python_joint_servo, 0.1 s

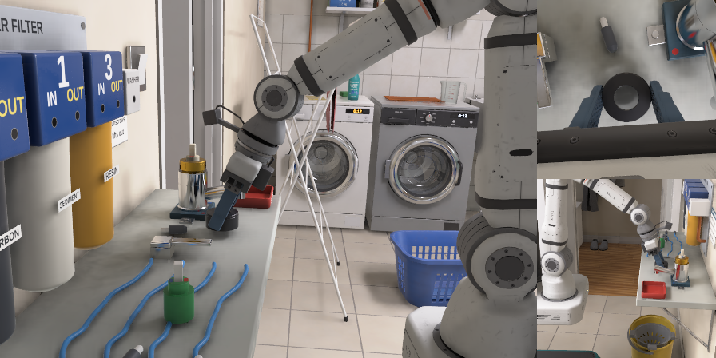R joints 11 -1 125 4 31 -7, 503 -77 32, 41 -4 -91, -12 -99 -1, 54. Torso joints 302. Camera 424 739 311, 0 -97 -25, -100 -1 3
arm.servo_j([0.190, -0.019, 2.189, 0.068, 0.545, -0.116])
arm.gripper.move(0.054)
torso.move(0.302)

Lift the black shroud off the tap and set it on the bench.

arm.servo_j([0.191, 0.001, 2.212, 0.077, 0.503, -0.127])
arm.gripper.move(0.044)
